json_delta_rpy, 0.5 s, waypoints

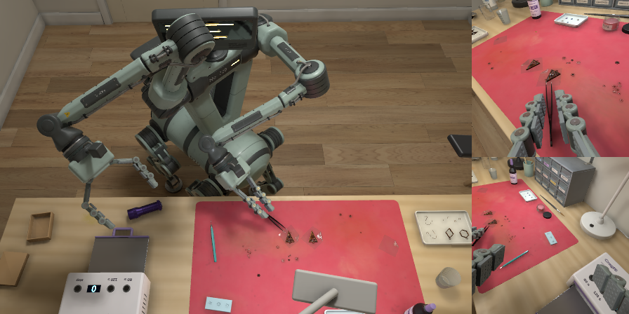R 353 -497 255, 80 10 -59, 8 -100 -6, 116. L 501 -218 50, 84 7 -54, 8 -100 0, 16. Camera 794 -603 1025, -40 39 -83, 71 71 -2

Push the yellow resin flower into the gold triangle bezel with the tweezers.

{"right": {"position": {"x": 0.1, "y": 0.0, "z": 0.0}}, "left": {"position": {"x": 6.1, "y": 9.0, "z": -23.2}, "rotation": {"roll": 0.1, "pitch": 0.4, "yaw": -4.9}}}
